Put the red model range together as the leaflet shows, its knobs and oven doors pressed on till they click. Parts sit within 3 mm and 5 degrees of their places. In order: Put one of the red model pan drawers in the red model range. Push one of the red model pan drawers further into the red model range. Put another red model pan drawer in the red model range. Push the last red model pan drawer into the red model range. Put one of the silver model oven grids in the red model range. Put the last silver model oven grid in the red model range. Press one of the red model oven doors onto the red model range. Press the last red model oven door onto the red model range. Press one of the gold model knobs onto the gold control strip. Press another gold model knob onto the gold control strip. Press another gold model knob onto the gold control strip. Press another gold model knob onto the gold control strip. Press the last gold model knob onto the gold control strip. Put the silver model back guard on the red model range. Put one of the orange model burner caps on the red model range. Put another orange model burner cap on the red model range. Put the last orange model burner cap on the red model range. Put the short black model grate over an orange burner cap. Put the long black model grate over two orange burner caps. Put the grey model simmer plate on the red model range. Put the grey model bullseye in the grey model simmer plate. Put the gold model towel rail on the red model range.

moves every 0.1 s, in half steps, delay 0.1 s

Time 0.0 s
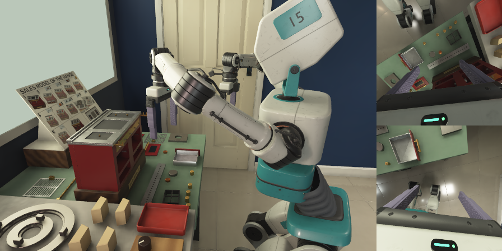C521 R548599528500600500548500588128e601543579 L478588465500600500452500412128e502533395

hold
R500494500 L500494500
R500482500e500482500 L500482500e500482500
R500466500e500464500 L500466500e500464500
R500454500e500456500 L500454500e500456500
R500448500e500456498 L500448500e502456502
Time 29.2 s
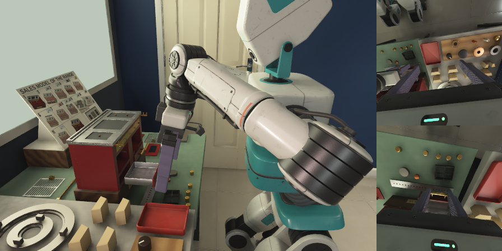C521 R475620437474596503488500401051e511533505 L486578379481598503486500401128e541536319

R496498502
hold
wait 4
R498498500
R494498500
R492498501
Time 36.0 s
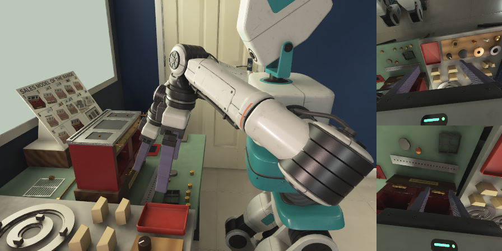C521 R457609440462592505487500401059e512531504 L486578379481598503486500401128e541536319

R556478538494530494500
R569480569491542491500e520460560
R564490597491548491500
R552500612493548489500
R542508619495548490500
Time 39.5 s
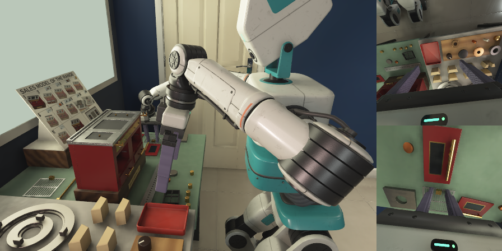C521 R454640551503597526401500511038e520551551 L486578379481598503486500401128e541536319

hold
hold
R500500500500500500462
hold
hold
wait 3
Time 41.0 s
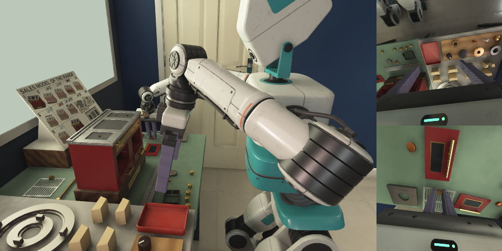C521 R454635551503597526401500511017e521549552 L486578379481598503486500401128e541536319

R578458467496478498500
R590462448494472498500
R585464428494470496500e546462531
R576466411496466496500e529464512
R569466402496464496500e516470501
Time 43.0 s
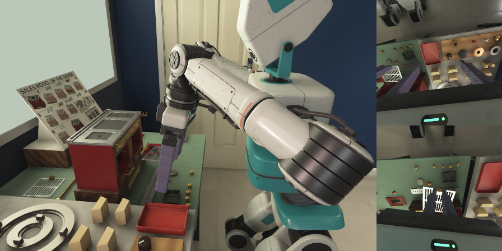C521 R487602442478597506473500404017e515524513 L486578379481598503486500401128e541535319

R427490483500480506500
R444494504
R463496508500498502500
R482496505
R494498502
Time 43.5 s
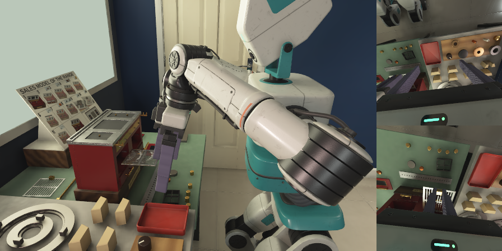C521 R472600438474597503487500401017e513527507 L486578379481598503486500401128e541536319

hold
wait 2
R498500500
R496500500
R494502502
R490502501
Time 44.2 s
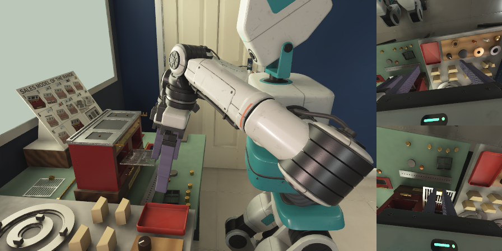C521 R472600438474596503487500401017e513527507 L486578379481598503486500401128e541536319

R488500501
R490500501
R490500501
R488500501
R488500501
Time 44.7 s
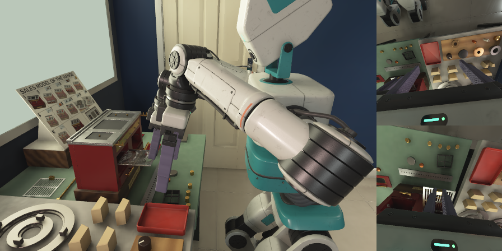C521 R469600438474597503487500401017e513528506 L486578379481598503486500401128e541536319

R492498501
R494498502
hold
R498500500
hold
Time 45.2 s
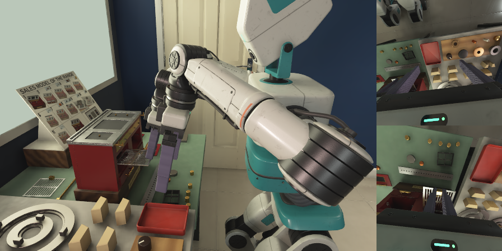C521 R467600439474596503487500401017e513529506 L486578379481598503486500401128e541536319

hold
R494500502
R486500503
R474500504
R462500503500498500500
R454502505
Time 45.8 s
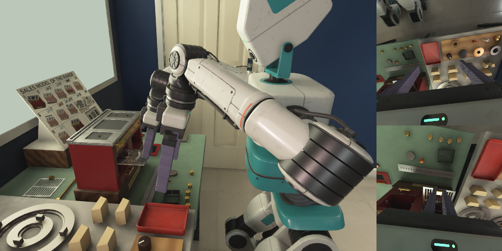C521 R462600439474597503487500401017e512530505 L486578379481598503486500401128e541536319

R451502507500500500500
R451500507
R454500505
R464502504
R474504502
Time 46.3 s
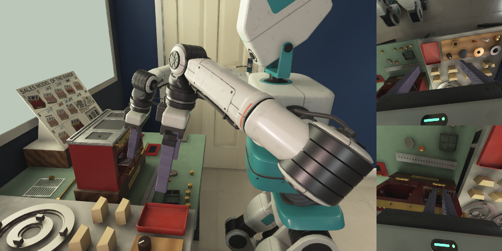C521 R449601441475597503488500401017e511535500 L486578379481598503486500401128e541536319

R484502503
R492500501
R496500500
hold
hold
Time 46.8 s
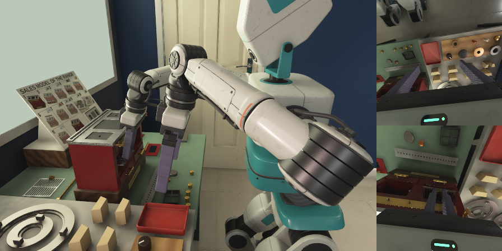C521 R446601441474597503488500401017e510536498 L486578379481598503486500401128e541536319

R500500500500500498510
R500500500500500498508
hold
hold
R502500500
R512500499
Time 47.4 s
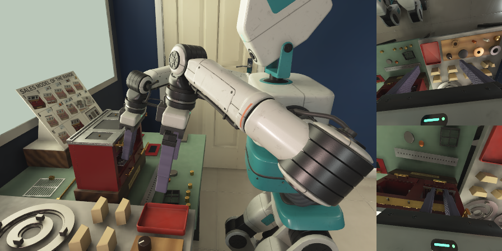C521 R446601441475597503488500401025e510537497 L486578379481598503486500401128e541536319

R522500498500500502500
R530500496502500506500
R530500496501500510500
R518502497501500516500
R502504500503500518500
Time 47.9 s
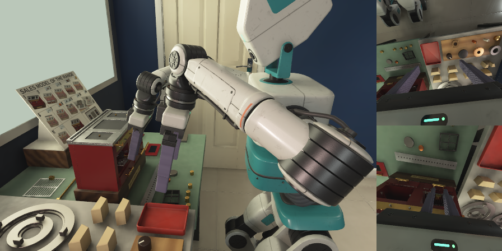C521 R452601440471595504488500401025e511533502 L486578379481598503486501401128e541536319

R498504500501500512500
hold
R500498500500500500500
R500500500500500500475
hold
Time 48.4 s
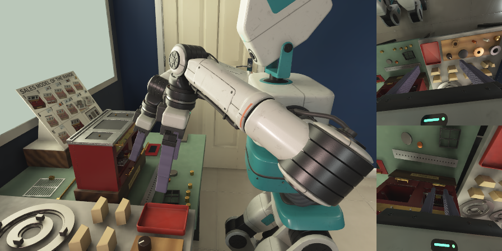C521 R453602440462592505488500401025e512531504 L486578379481598503486500401128e541536319

hold
hold
hold
R496500502
R490500501
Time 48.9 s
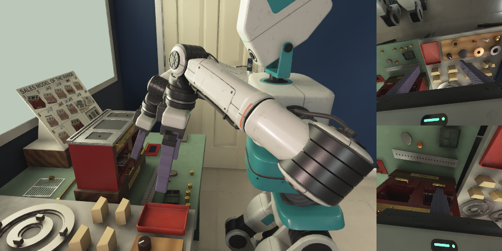C521 R453602440462592504488500401000e512531504 L486578379481598503486500401128e541536319

R484500503
R478500502502500500500
R474500502
R472500502
R476500504
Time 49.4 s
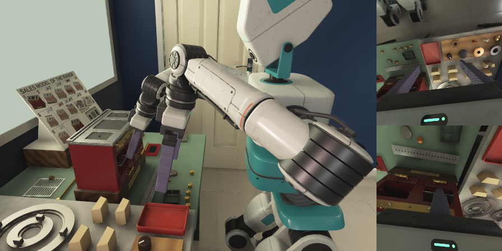C521 R448602441462592505487500401000e511533502 L486578379481598503486500401128e541536319

R484500503
R490500501
R494500500
hold
hold
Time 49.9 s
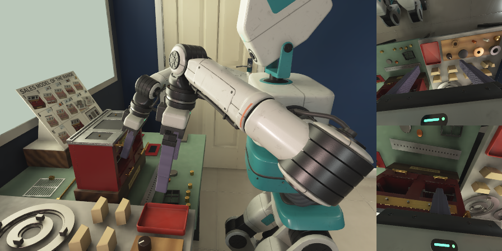C521 R443602441462592505487500401000e511534500 L486578379481598503486500401128e541536319

R502500500
R512500501
R522496498
R532480496498500500500
R536464496
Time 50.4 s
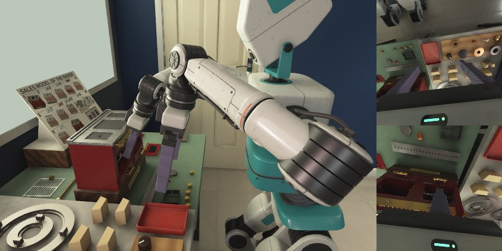C521 R447601441461592505488500401000e511533502 L486578379481598503486500401128e541536319

R530462496
R520470497
R510486499
hold
R500500500
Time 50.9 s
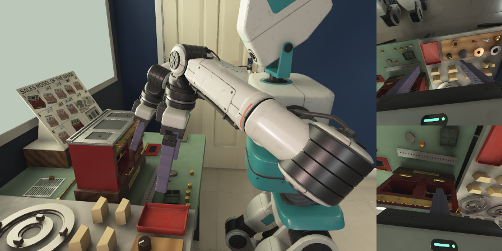C521 R453594440462592504488500401000e513528504 L486578379481598503486500401128e541536319

R500500500
R502498500
R514488503502496498500
R529478510504490494500
R560474526505480488500
R589476544507474484500
R604486555507474484500e523472576
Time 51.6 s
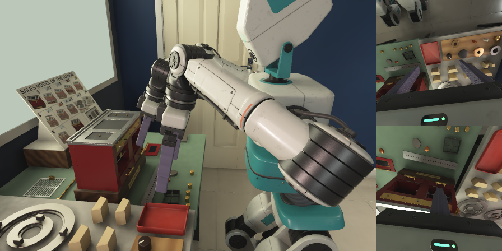C521 R460590443465594504496503400000e515525509 L486578379481598503486501401128e541536319

R610494560507474484500
R612502562507474482500
R612506564505474482500
R610510566505474482500
R610510566505474482500
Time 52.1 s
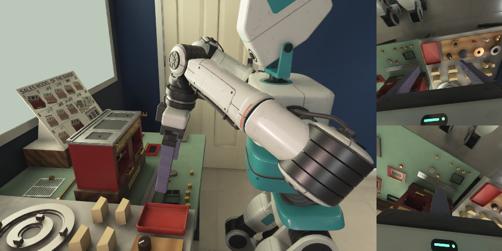C521 R490588459477597502522507403000e521520531 L486578379481598503486501401128e541536319

R610512566503474482500
R610516566503474482500
R608516564503472482500e537518569
R598516559501470482500e540520563
R571512543501474484500
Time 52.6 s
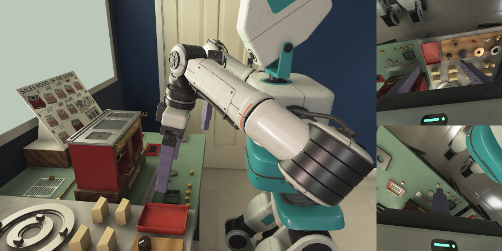C521 R519592477491600501547505412000e531524552 L486578379481598503486501401128e541536319

R544508525501480486500
R521504511501488490500
hold
hold
hold
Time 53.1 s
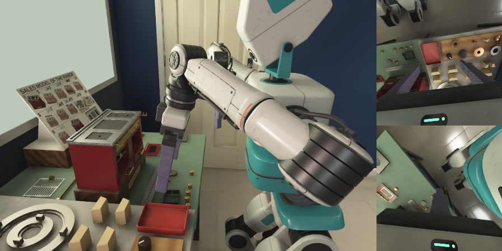C521 R530593484500600500560500420000e535528559 L486578379481598503486501401128e541536319

hold
L500500502504496500500
L500502502508488499500
L500504502512480497500
L498506504518472495500e503528490
L498506502524466494500
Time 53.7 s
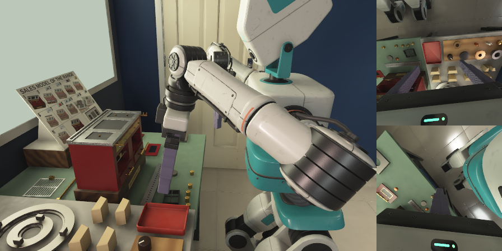C521 R530593484500600500560500420000e535528559 L486578379481598507495506400128e542537318

L498508498527458492500e511544485
L496506496531448490500e515542487
L497506490533440486500
L497504484535434482500
L498504474538426479500
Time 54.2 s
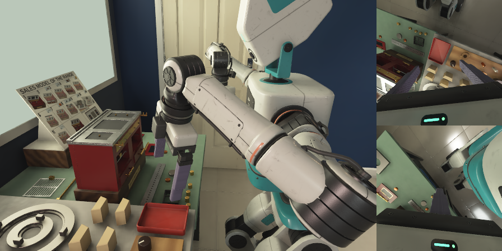C521 R530594484500600500560500420000e535528559 L486580379482595525540530413128e546549314

L498504464538420477500
Re500500500 L501502454538416475500e555546488
L504500444538414473500e565538488
L507498428538404467500e577528491
L511494423536406468500e580516495
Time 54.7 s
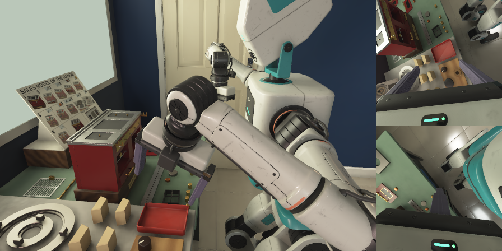C521 R530594484500600500560500420000e535528559 L485581368476587543591535479128e559561311

L517492423534408470500e578506501
L522488417532410470500e576498505
Re500498498 L524482415528412472500e576486509
L530480418526416476500e573478511
Re500502500 L531476424523422480500e569474517
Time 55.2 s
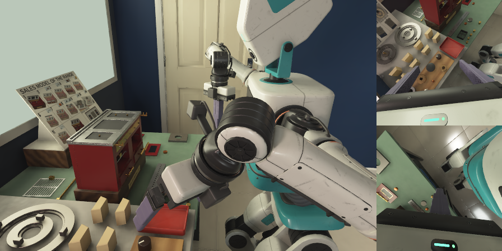C521 R530593484500600500560500420000e535528559 L491578345461581543575501566128e581562311

L531470430521428481500e561468518
L530468436517434485500e553462520
L530466444515440489500e545468519
L527466456513448491500e537468519
L523470463509456493500e533468518
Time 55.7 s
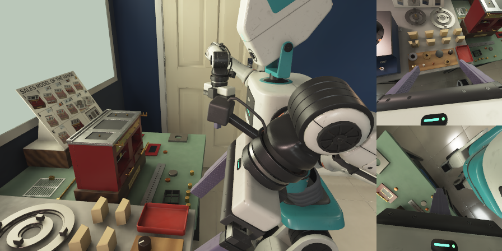C521 R530593484500600500560500420000e535528559 L499569327449581528516477596128e597553316

L518474471506466496500e523472516
L513478479506474498500e519480513
L509486487504484498500
L502494494502492498500
hold
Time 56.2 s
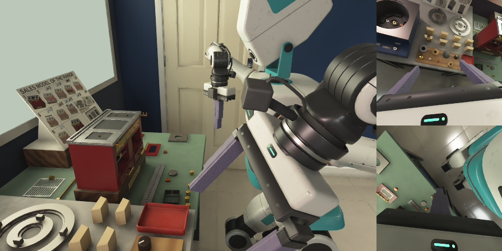C521 R530594484500600500560500420000e535528559 L504563319445582517485470594128e604547320

L500500500
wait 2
B500500499
B496500493
B490500484
B484500474
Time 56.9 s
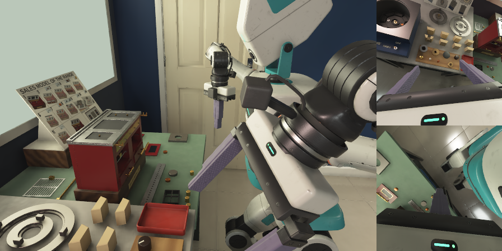C521 R531594484500600500560500420000e537528559 L503563320446582517485470594128e603546320

L500500502 B478501464
B473501456
B469502448
B465502441
B461502435
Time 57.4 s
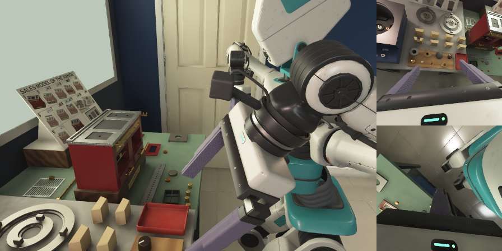C521 R550594490500600500547500412000e566528563 L498563331449582525499470595128e597546317

R502500500 B457502430
L500498500 B455503426
B454504423
B453504422
L500502500 B452503421
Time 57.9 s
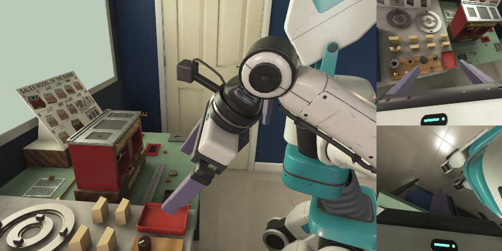C521 R586594492500600500522500402000e622528558 L493562354458582538525470592128e584546313

B452503421
B454503423
B456504426
B458503430
B461502436
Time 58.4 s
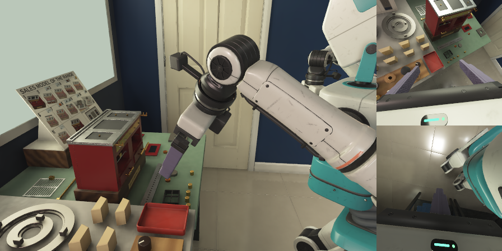C521 R625594483500600500492500400000e679528536 L495563379471582549551470581128e570546312

B465502442
B469502449
B474501457
L500500498 B479500465
B485500474
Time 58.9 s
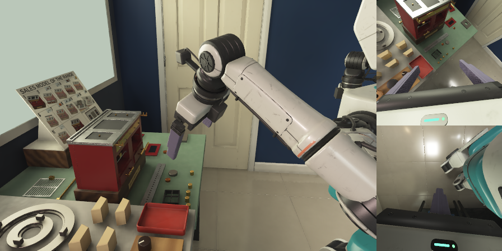C521 R650593470500600500471500404000e714528510 L501563395482582554567470568128e560546315

B490500484
R498500502 L498500498 B496500492
L498500498 B504500491
B515500480
L500502506 B525499465
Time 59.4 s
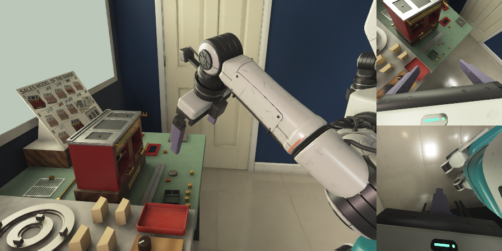C521 R656593466500600500465500406000e722528502 L503562400485582555571470563128e557546317

L499502508 B534498451
B542498441
B547498434
R500500500 L500500504 B548497431
B547497432
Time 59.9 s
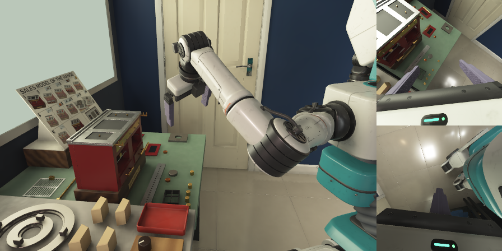C521 R663593483500600500447500415000e735528506 L500563449496582557582470549128e536546356

B544497436
B539498444
B531498456
L498498496 B521499469
L498498494 B510500484
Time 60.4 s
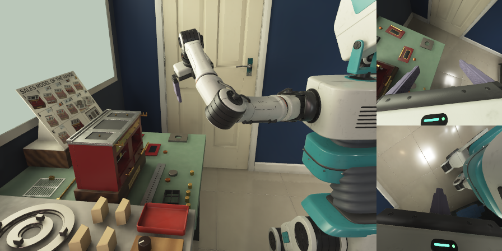C521 R675594501500600500429500429000e750528506 L509563505509582556591470529128e523546406

R498500498 L498500494 B505500496
L498500494 B509500501
R500500502 B519500501
B530500500
B539500500
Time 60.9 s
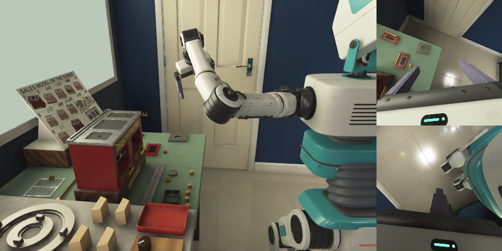C521 R677593506500600500428500431000e752528510 L510562514511582556592470526128e523546415

B547500500
B554500500
B559500499
B563500499
B565500500
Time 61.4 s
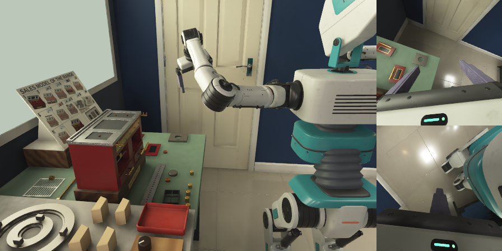C521 R678593534500600500428500431000e753528537 L511563541511582556592470526128e523546442

B566500500
B566500500
B565500500
B562500500
B558500500
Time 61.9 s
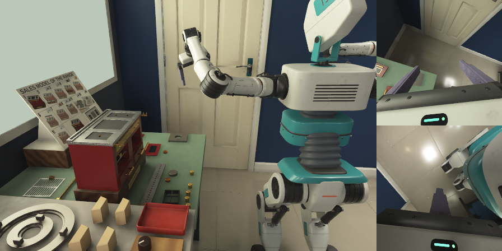C521 R679593570500600500427500431000e754528574 L512563578511582556592470526128e524546479

B552500500
B544500500
B536500500
B528500500
B519500500
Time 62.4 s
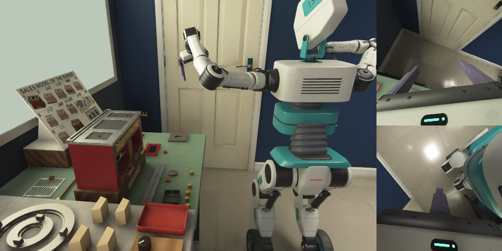C521 R679594597500600500427500431000e754528601 L513563605511582556592470526128e525546506

B509500500
B503500502
B504500508
B510500515
B516500522
